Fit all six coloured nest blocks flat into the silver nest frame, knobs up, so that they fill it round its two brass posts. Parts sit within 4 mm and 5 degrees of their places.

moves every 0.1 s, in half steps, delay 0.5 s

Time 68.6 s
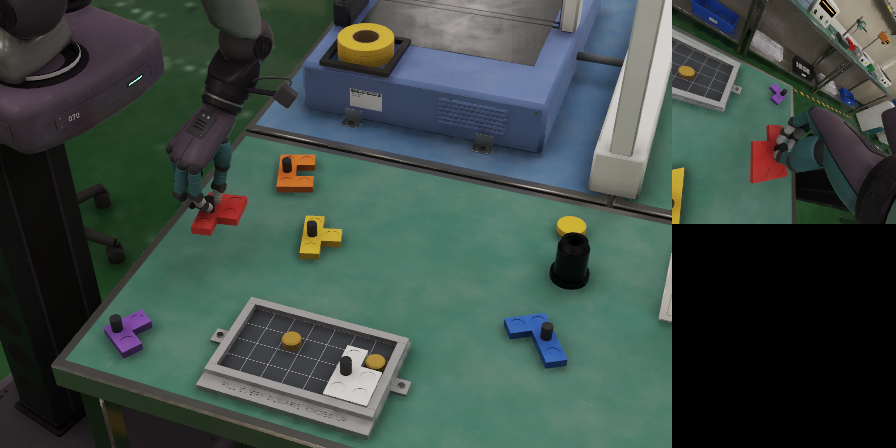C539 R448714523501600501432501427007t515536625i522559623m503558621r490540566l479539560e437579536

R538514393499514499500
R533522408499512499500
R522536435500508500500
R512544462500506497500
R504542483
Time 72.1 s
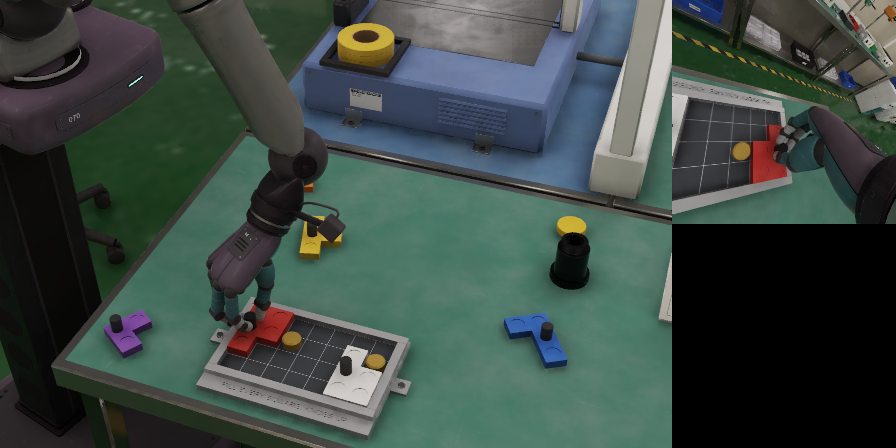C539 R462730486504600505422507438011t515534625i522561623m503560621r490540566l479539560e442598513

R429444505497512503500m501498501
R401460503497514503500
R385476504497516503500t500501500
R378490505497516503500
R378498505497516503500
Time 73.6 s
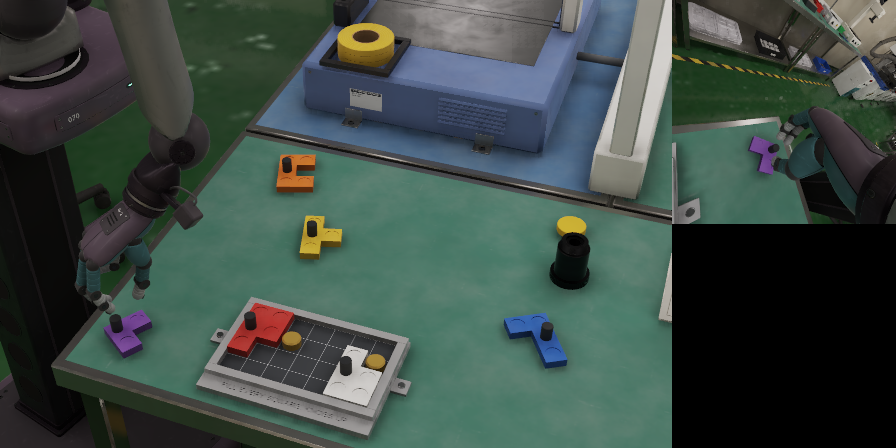C539 R416726488500600500409500458026t515526625i524567625m506567626r490540566l479539560e431587512

hold
hold
Rt501508500i498497500m498497501
Rt500508500i498493498m498493497
Rt500508499m499493497
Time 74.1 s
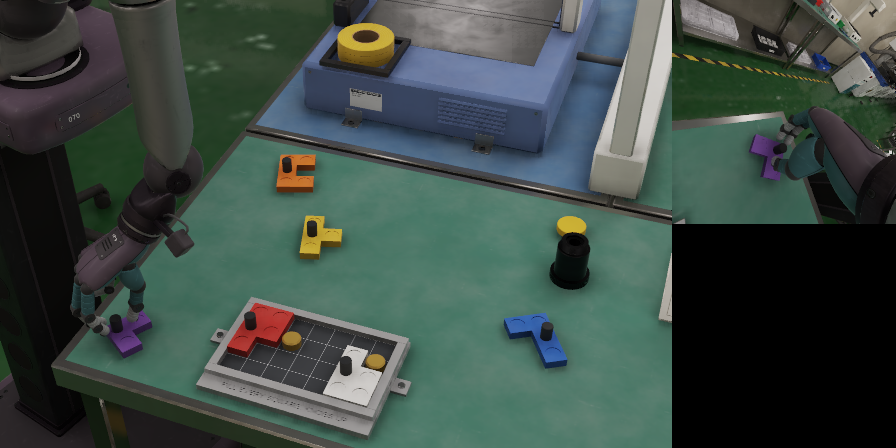C539 R415733488500600500409500459026t515526625i524567625m506567626r490540566l479539560e436594510

Rt501509499i499493498m500493497
Rt501509499i499493498m500494497
Rt501509499m500494497
Rt501512497i500494498m500494497
Rt501513497m500494497
Rt500513496m500494497
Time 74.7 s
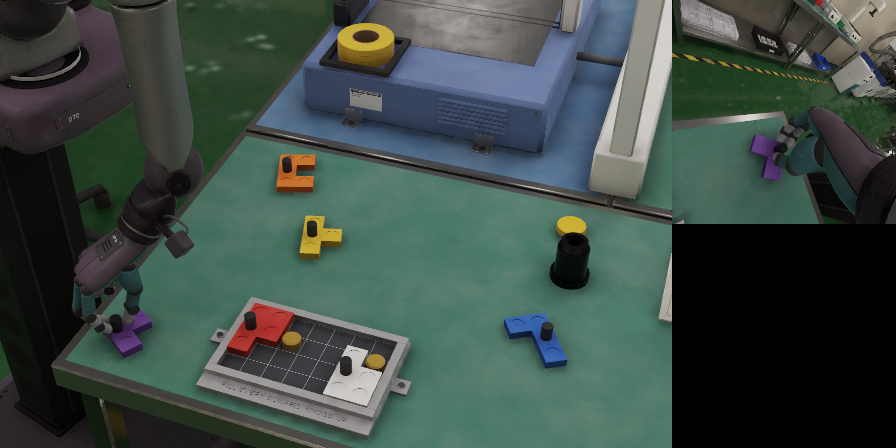C539 R415733488500600500409500459012t515534624i522561623m504561623r490540566l479539560e436594510

Rt499514496
hold
hold
R499484501
R500466500
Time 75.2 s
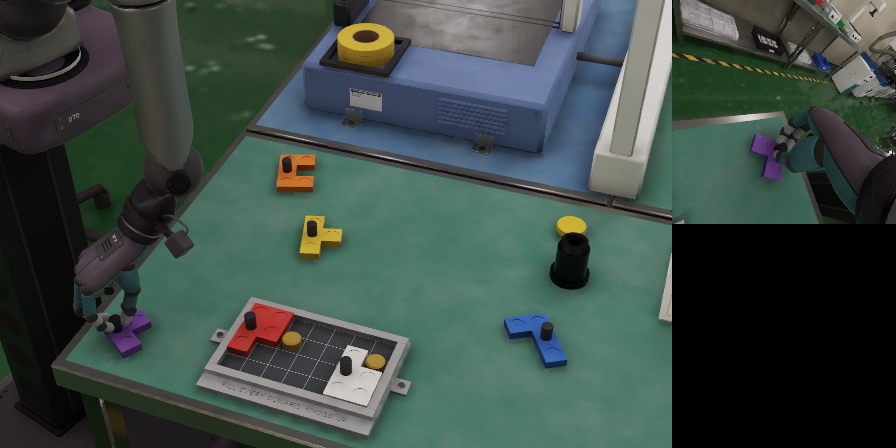C539 R415733488500600500409500459007t516537625i522560623m504558622r490540566l479539560e436593510

R500452500500492500500
R503446497500480500500
R512444495500468500500
R522446491500462500500
R532454487500456500500
R542464484500454500500
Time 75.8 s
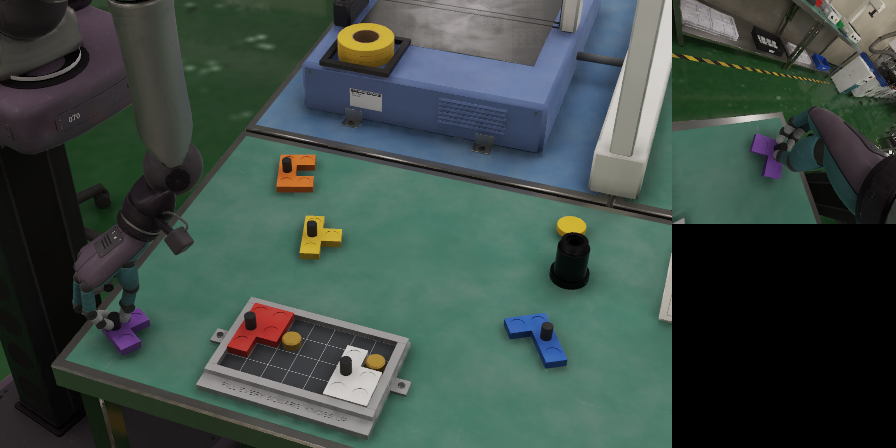C539 R416728488500600500409500458007t515537625i522560623m504558622r490540566l479539560e433589512

R549474483500454500500
R552480480501456499500
R553486479501456499500
R555490477500454497500
R556494479499454499500
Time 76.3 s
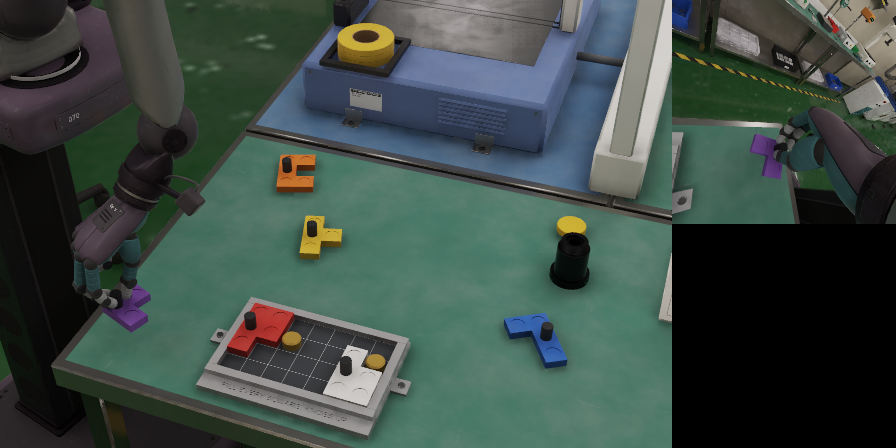C539 R421717486500600500426500433007t515537625i522560623m504558622r490540566l479539560e427579520

R556496479499454499500
R556496479500454500500
R553498479501454499500
R555498477501454499500
R555498477500456500500
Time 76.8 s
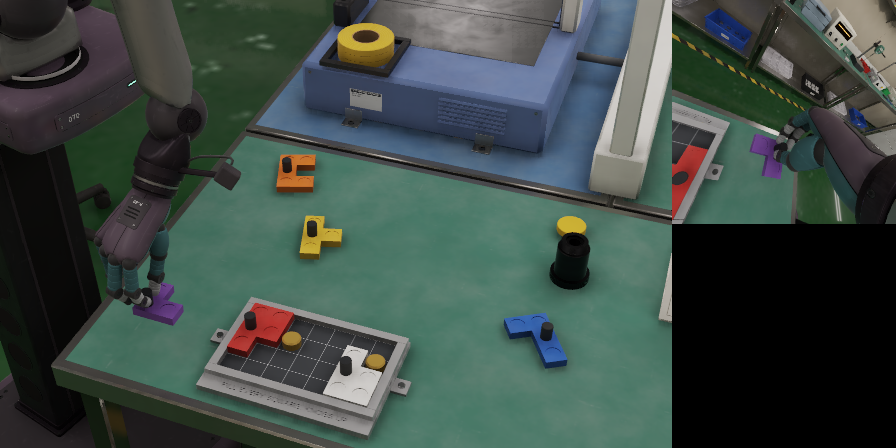C539 R434714481501600501453501412007t515537625i522560623m504558622r490540566l479539560e426578523

R556498479500456500500
R556498479500454500500
R555498480500454497500
R555498477500454497500
R556498479501456499500
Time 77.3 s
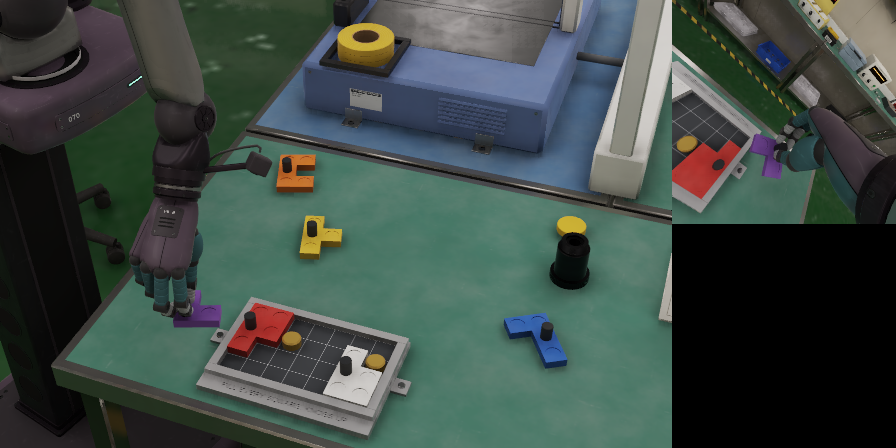C539 R446714476500600502487502401007t515537625i522560623m504558622r490540566l479539560e427578522

R555498477500456500500
R556498479500454500500
R553500479500454500500
R556502479501454499500
R555504477501456499500
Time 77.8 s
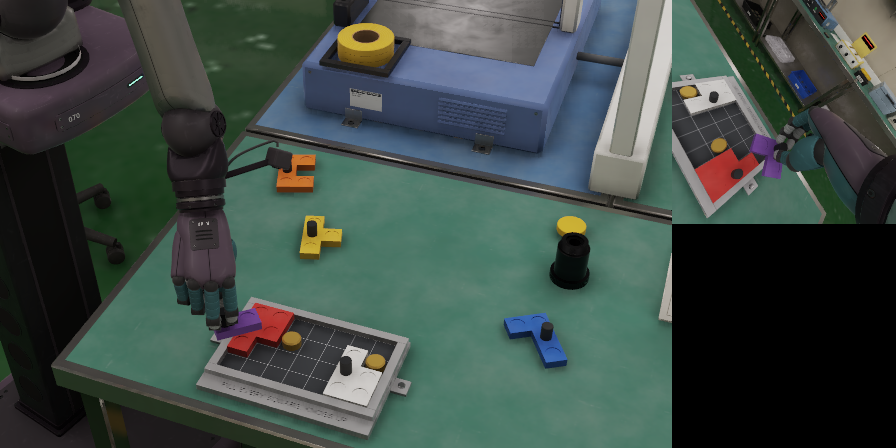C539 R459714471499600502522502403007t515537625i522560623m504558622r490540566l479539560e427580519

R556506479500456497500
R553510479499456499500
R548514481500458500500
R540520485500462500500
R527528491501470499500
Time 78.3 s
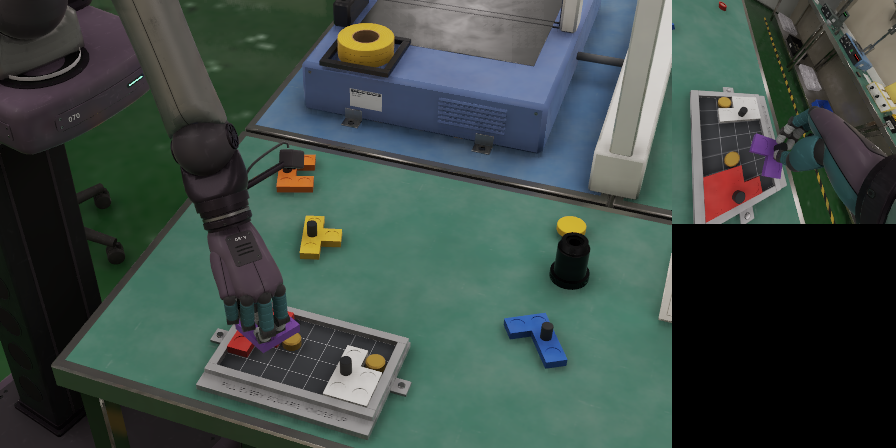C539 R471715467498600502552503415007t515537625i522560623m504558622r490540566l479539560e425583512

R514532495500478497500
R504532499
R500528500
R499518501500498500500
hold
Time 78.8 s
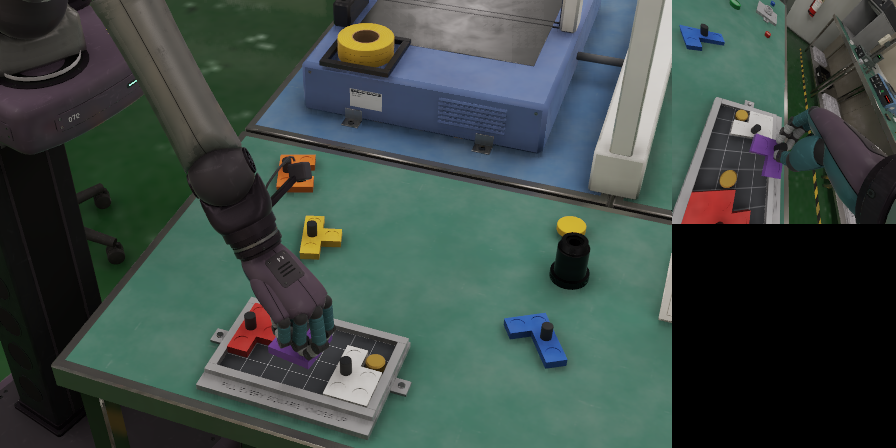C539 R482718463497600502576504436007t515537625i522560623m504558622r490540566l479539560e421591501

hold
hold
hold
R499502501501498501500
R499506501503498503500
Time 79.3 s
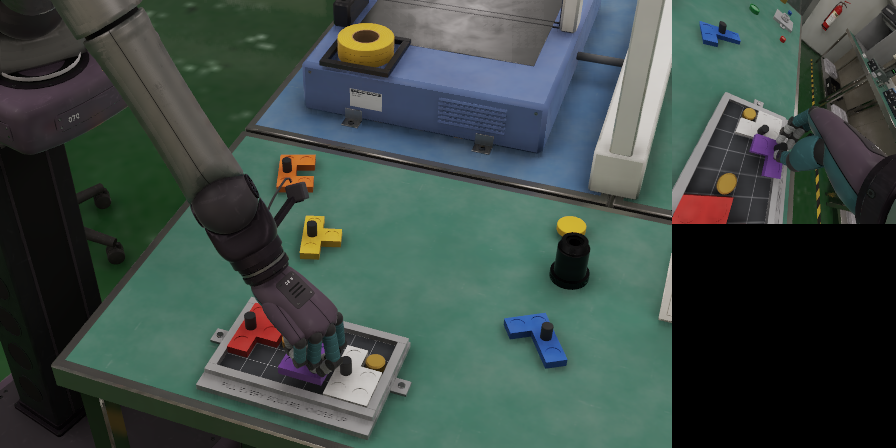C539 R483724462497600502581503442007t515537625i522560623m504558622r490540566l479539560e419596495

R500510500503498503500
R500510503
R500510503
R499510501
R499510501
R499510501
R500508497
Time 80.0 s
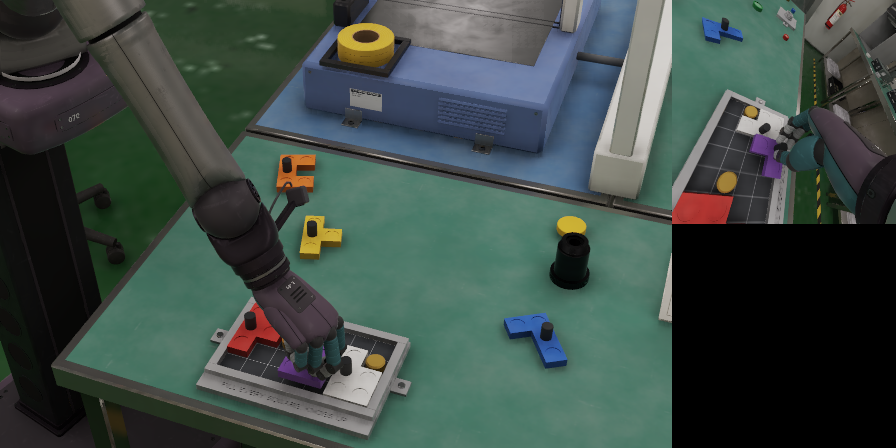C539 R483726462496600503582505443007t515537625i522560623m504558622r490540566l479539560e420597495

R500508494
R500506494
R499506499
hold
R499502501
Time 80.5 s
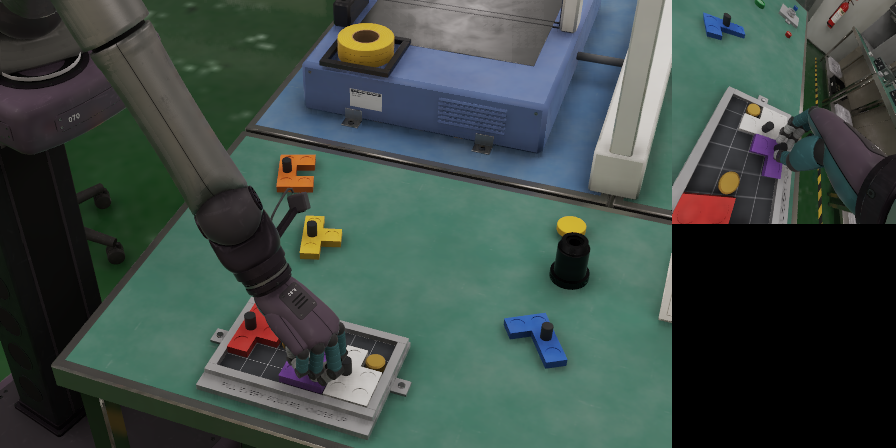C539 R483729462495600503582505443007t515537625i522560623m504558622r490540566l479539560e421599493

hold
hold
Rt499504499i500497499m500497499
Rt500501500i500500501m500500501
Rt500498500i500502500m500502500
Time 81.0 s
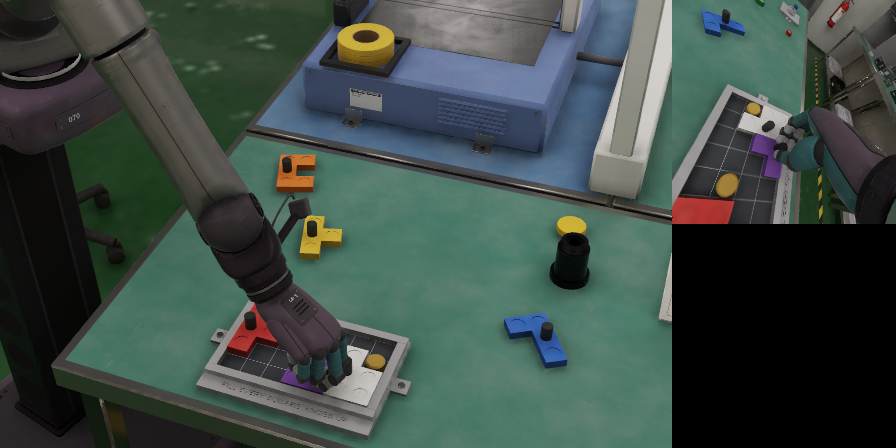C539 R484730461496600503582505443007t515537625i522560623m504558622r490540566l479539560e421601493

R497498500t500496500i500504500m500504500
R497492500t500488499i500509500m500510501
R499482501t500489499i500512501m501510502
R503460503500498500500t500493499i501507501m502505502
R512444505500496500500t500499499i501500501m502500501
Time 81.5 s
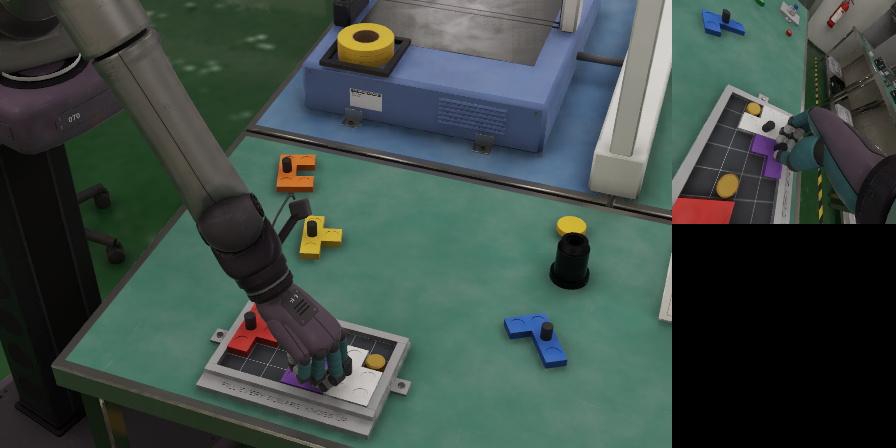C539 R484730461496600503582505443009t515536626i523561624m503559623r490540566l479539560e421601493

R546438512499490499500i501495501m502498501
R581448524499482499500
R612464534499478499500
R624480536499478499500
R628492538499478499500
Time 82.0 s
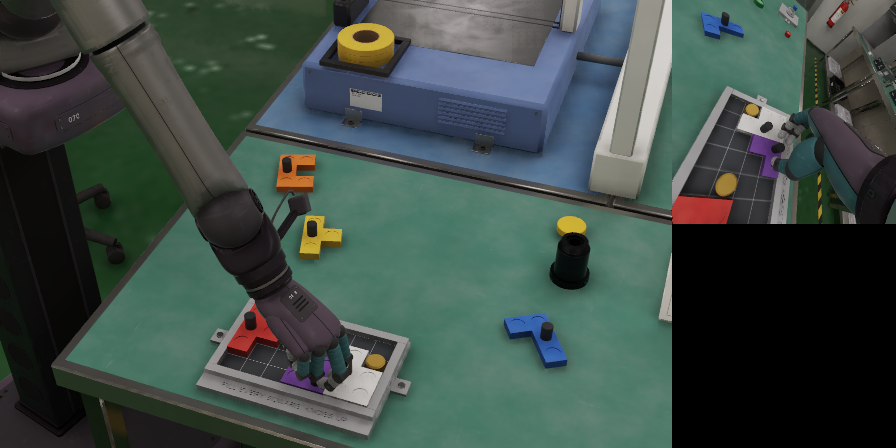C539 R484726462496600503582505443030t515525625i523572625m505569624r490540566l479539560e421596496

R631496538499476496500
R630498539499476496500
R628498538499476496500
R628498538497478497500
R630500536499478496500e572574538
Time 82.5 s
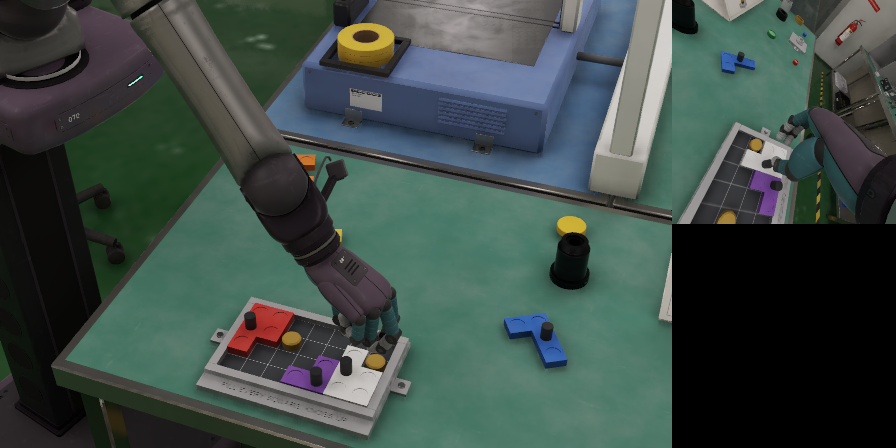C539 R508717468496600502590504457026t515526624i524567626m506567625r490540566l479539560e435597506

R630504539499476496500e569588535
R626512538500476497500e562606527
R607530532500478497500
R584548524499482496500
R549560512499488496500
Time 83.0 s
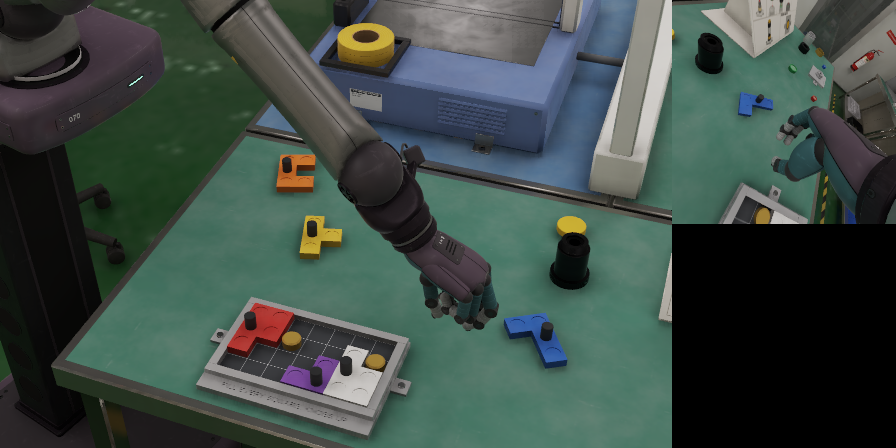C539 R535717475498600500596502472026t515526624i524567626m506567625r490540566l479539560e451609513

R520560504
R501548499
R496534498
R497518500
hold
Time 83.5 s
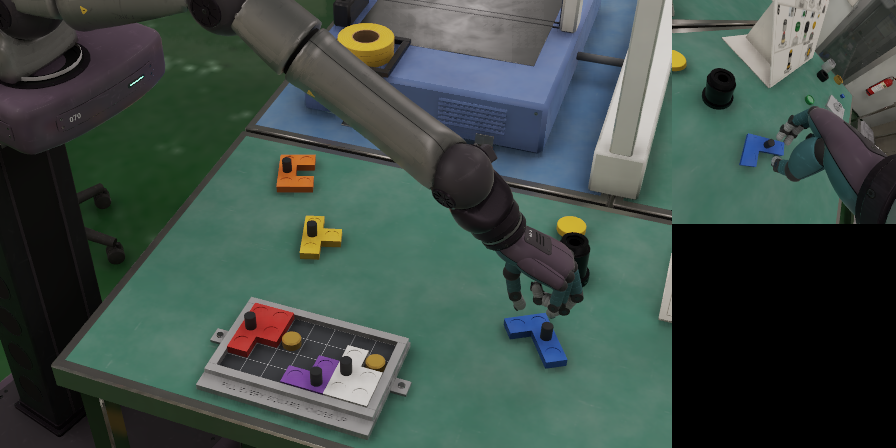C539 R560725483499600500599501489026t515526624i524567626m506567625r490540566l479539560e462634517

hold
hold
Rt500507500i498497500m498497500
Rt500506500i498493498m498493497
Rt500506500
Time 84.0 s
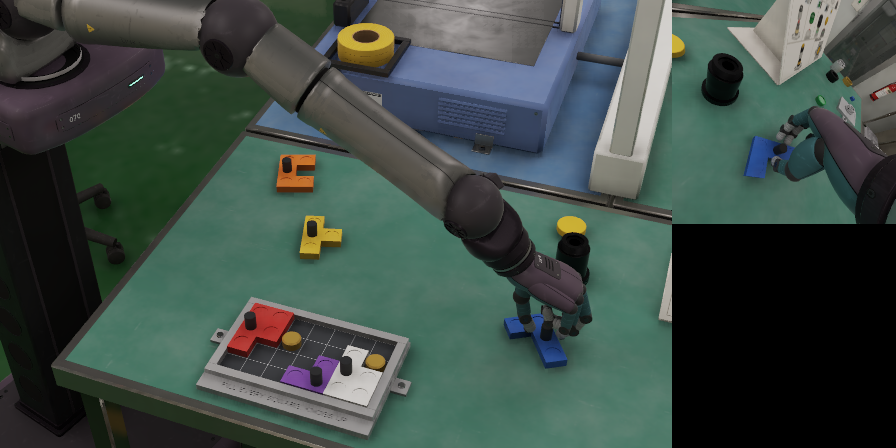C539 R561733482500600500599500490026t515526624i524567626m506567625r490540566l479539560e462641517

Rt500507500i499493498m499493497
Rt501507500i499493498m500494497
Rt501507500i499493498m500494497
Rt501509499i500493498m500494497
Rt500512498m500494497
Rt500513497
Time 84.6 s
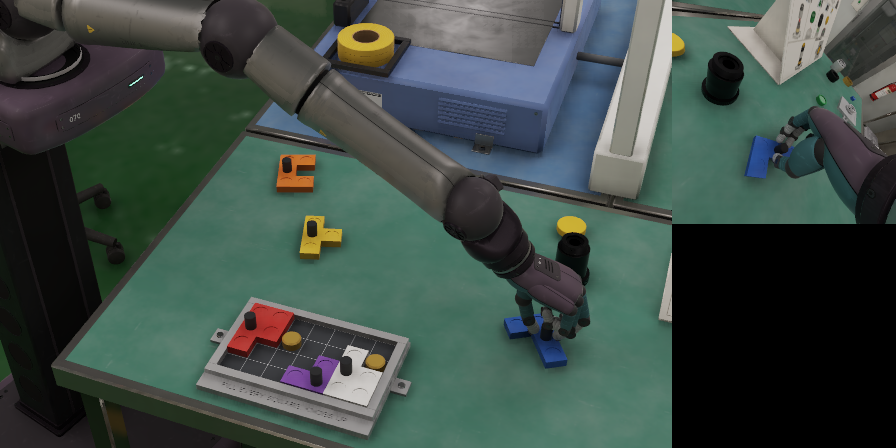C539 R561733482500600500599500490012t515533624i522560624m504560622r490540566l479539560e462641517

Rt499514496m501495497
Rt499515496
Rt498515495
hold
R497496500
R497482500
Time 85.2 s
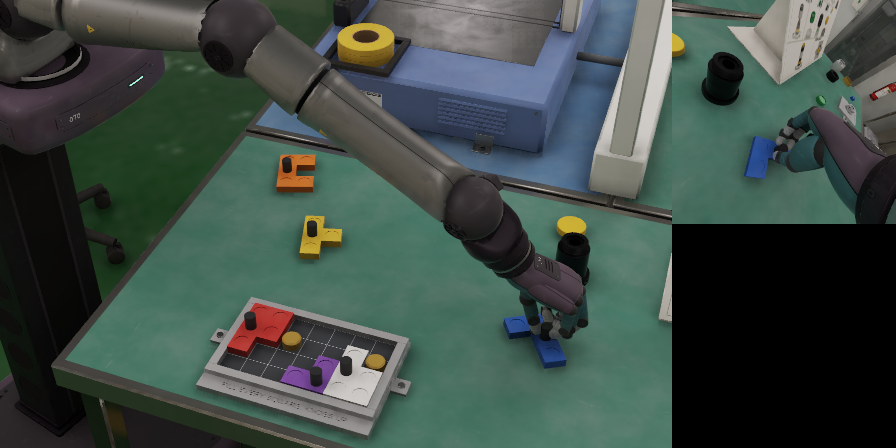C539 R561733482500600500599500490007t516535626i522557624m503557621r490540566l479539560e462641517

R497464500500498500500
R492438500500490500500
R479424498500480500500
R452422495500470500500
R422432495501460501500
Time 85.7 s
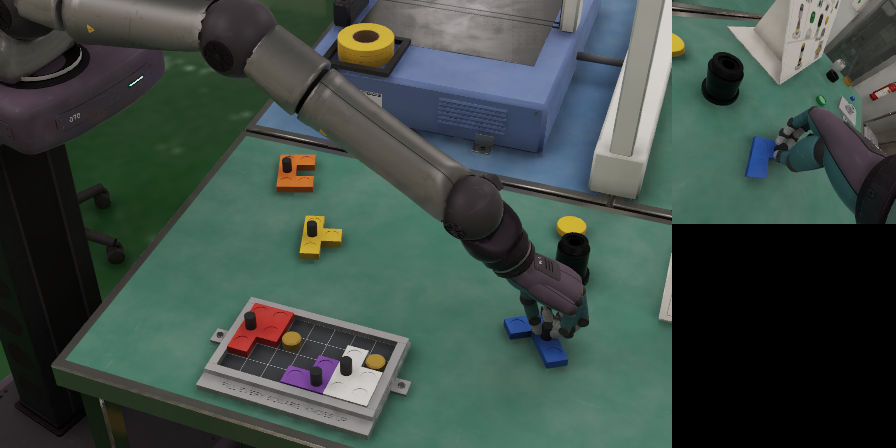C539 R561732482500600500599500490007t514536625i522557624m504559622r490540566l479539560e462640517

R398450495501454501500
R386468496501452501500
R381484497501452501500
R380492495501452501500
R380498495501452501500
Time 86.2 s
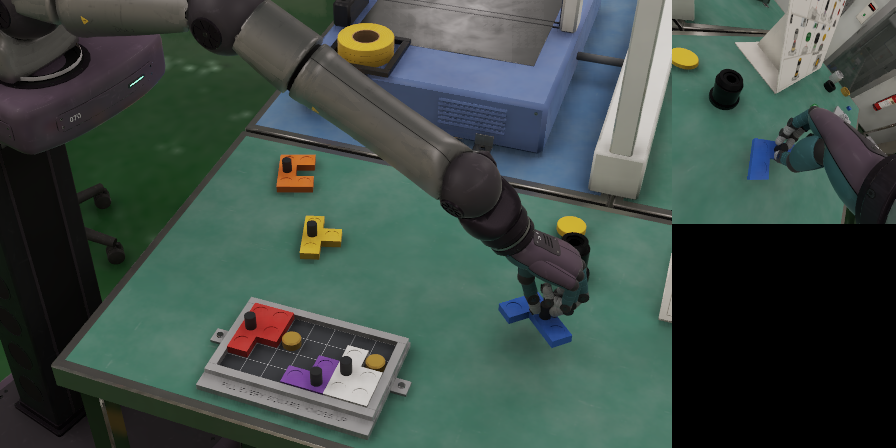C539 R556719482500600499600500503007t514536625i522557624m504559622r490540566l479539560e456625511

R379500494501452501500
R379502494501452501500
R380506495500454503500e442482469
R388514496499456501500e452490473
R402522496501460501500
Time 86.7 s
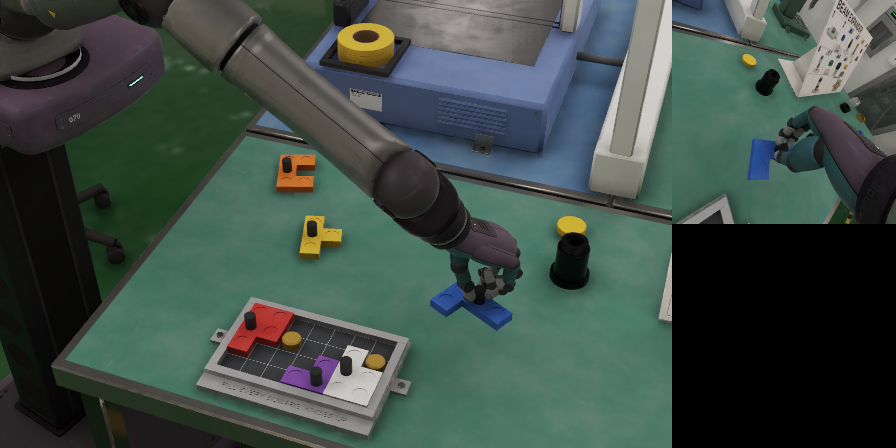C539 R531714481499600499592501538007t514536625i522557624m504559622r490540566l479539560e439613498

R429534496501468501500
R455544498501478501500
R477544502
R490534501499494501500
R496518501
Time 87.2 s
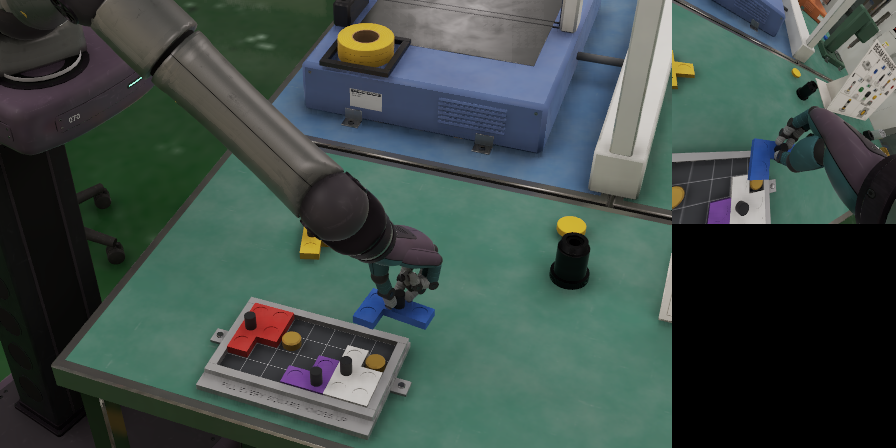C539 R506716480499600498573502568007t514536625i522557624m504559622r490540566l479539560e426609490

hold
R499500501500500500500
hold
hold
R500498500
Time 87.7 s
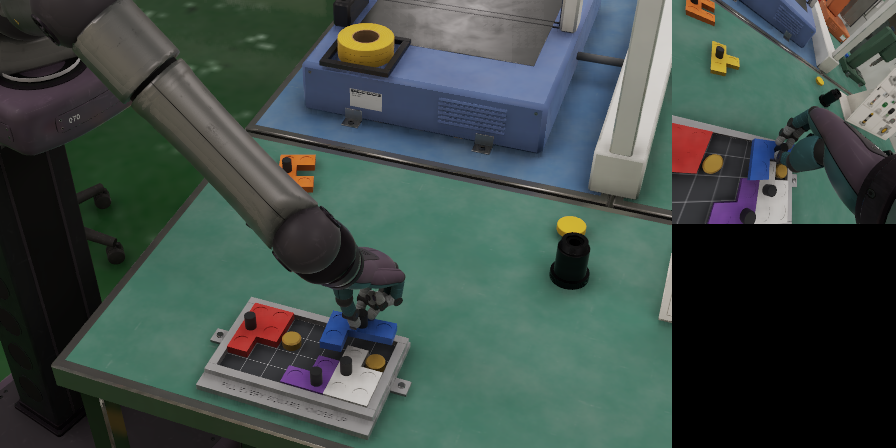C539 R498724479499600498563502577007t514536625i522557624m504559622r490540566l479539560e425614487

R500498500500502500500
R499502501501510499500
R496508501501518499500
R496510501501516499500
R497510503
R499506501
R499506501
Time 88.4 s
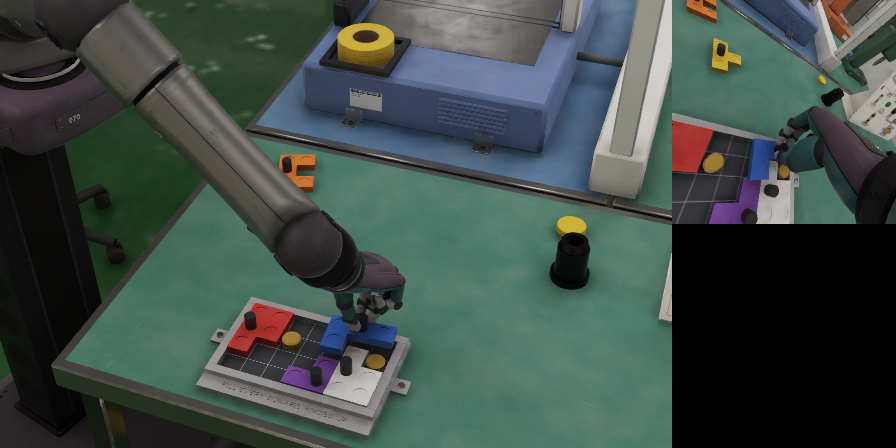C539 R498725479499600498565502576007t514536625i522557624m504559622r490540566l479539560e425614487

R497506500
R497506500
R497506500
R500508500
R501508501
